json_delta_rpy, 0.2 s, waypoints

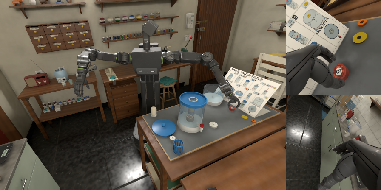R 611 -354 1133, 1 0 -100, 100 0 1, 81, tips 13 -10 103, 18 89 104, 3 90 105, -11 90 102, -24 88 86. L 281 748 805, 0 0 -100, 3 -100 0, 52, tips 13 -7 105, 20 -71 105, 6 -72 105, -8 -34 55, -18 -33 50. Base. Camera 1363 163 1570, -84 -15 -52, -13 99 -7

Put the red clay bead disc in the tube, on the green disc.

{"right": {"position": {"x": -0.2, "y": 0.0, "z": 0.1}, "rotation": {"roll": 0.1, "pitch": 0.0, "yaw": 0.0}}, "left": {"position": {"x": -0.2, "y": -0.1, "z": -14.1}, "rotation": {"roll": 0.1, "pitch": 0.0, "yaw": 0.0}, "grip": 0.62, "thumb": {"thumb_x": 0.0, "thumb_y": 0.0, "thumb_z": -1.0}, "index": {"index_x": -1.0, "index_y": 0.0, "index_z": 0.0}, "middle": {"middle_x": 0.0, "middle_y": 1.0, "middle_z": 0.0}, "ring": {"ring_x": -0.8, "ring_y": 0.0, "ring_z": 0.4}, "little": {"little_x": 0.0, "little_y": 0.0, "little_z": 1.0}}, "base": {"forward": 0.1, "left": -0.1, "turn_left": 0.0}}
